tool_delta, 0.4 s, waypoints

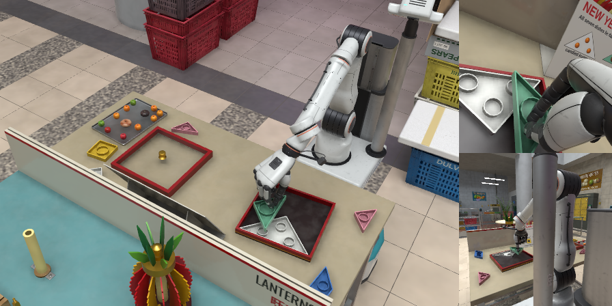R 183 1279 1199, 3 100 -3, -84 1 -54, 0, tips 21 57 176, 24 74 177, 9 63 89, -14 60 80, -31 59 72. Base. Camera 1348, 2 66 75, 100 -2 0

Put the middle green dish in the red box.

R460445497498499555501t502513496i502490496m500501499r500500500l501500500 B500500500
